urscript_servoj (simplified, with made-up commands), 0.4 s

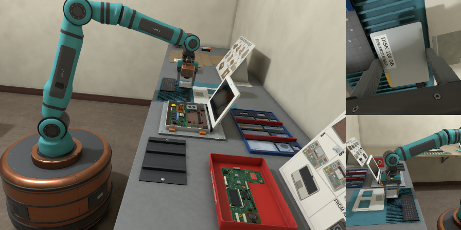R joints -84 11 96 0 73 105, 128 695 46, -1 0 -100, 36 93 0, 69. Camera 1367 155 478, -84 33 -43, 32 94 9
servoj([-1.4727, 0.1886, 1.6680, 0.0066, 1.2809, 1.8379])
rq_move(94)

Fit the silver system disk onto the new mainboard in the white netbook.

servoj([-1.3088, 0.1719, 1.6803, 0.0033, 1.2870, 1.6761])
rq_move(108)
